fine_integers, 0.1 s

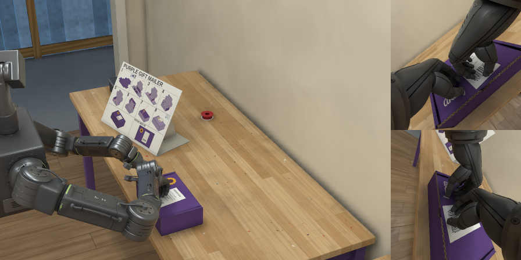R 506 10 867, 0 0 -100, 64 77 0, 14, tips 13 24 105, 18 51 105, 3 50 105, -10 52 102, -23 54 92. L 516 60 868, 0 -21 -98, -99 16 -3, 14, tips 12 -26 105, 18 -52 105, 3 -52 105, -11 -52 102, -23 -55 92. Base. Camera -75 -1582 2118, 36 79 -50, 91 -42 0
50622,1023,86668,10603,29563,48,1431,1328,2392,10501,1784,5118,10516,347,5048,10503,-1008,5235,10166,-2328,5371,9154,51611,6028,86824,19316,-22889,2337,1350,1249,-2591,10465,1783,-5219,10486,304,-5183,10496,-1061,-5232,10205,-2285,-5458,9205,0,0,0

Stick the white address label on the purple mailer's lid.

54956,921,86411,10605,29571,44,1249,1328,2792,10401,1786,5188,10519,345,5278,10570,-1010,5272,10171,-2324,5427,9163,51632,6056,86107,19282,-22776,2244,1482,1193,-2520,10436,1781,-5216,10484,251,-5527,10727,-1119,-5576,10349,-2277,-5458,9203,6,-7,1
